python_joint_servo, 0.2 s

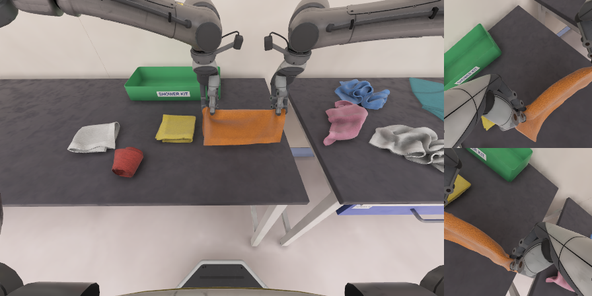R joints 106 64 -93 113 105 -75 68, 575 -176 160, -52 0 -85, 85 -1 -52, 0, tips 16 37 135, 26 52 135, 7 55 136, -11 51 132. L joints 114 45 -98 106 110 -70 78, 575 30 161, -53 -1 -85, -85 -1 53, 0, tips 16 -37 135, 25 -52 135, 7 -52 136, -11 -52 131. Torso joints 587. Base. Head 0 49. Camera 134 -1 482, 66 0 -75, 0 -100 0
right.servo_j([1.847, 1.110, -1.630, 1.980, 1.826, -1.312, 1.191])
right.gripper.move(0.000)
right.move_thumb(0.016, 0.037, 0.135)
right.move_index(0.026, 0.052, 0.135)
right.move_middle(0.007, 0.055, 0.136)
right.move_ring(-0.011, 0.051, 0.132)
left.servo_j([1.987, 0.783, -1.706, 1.842, 1.924, -1.220, 1.353])
left.gripper.move(0.000)
left.move_thumb(0.016, -0.037, 0.135)
left.move_index(0.025, -0.052, 0.135)
left.move_middle(0.007, -0.052, 0.136)
left.move_ring(-0.011, -0.052, 0.131)
torso.move(0.587)
base.move(0.000, 0.000, 0.000)
head.move(0.001, 0.850)

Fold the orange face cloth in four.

right.move_thumb(0.022, 0.083, 0.111)
right.move_index(0.018, 0.029, 0.123)
right.move_middle(0.005, 0.039, 0.128)
right.move_ring(-0.011, 0.052, 0.132)
left.move_thumb(0.022, -0.082, 0.111)
left.move_index(0.017, -0.028, 0.122)
left.move_middle(0.006, -0.039, 0.128)
head.move(0.002, 0.849)
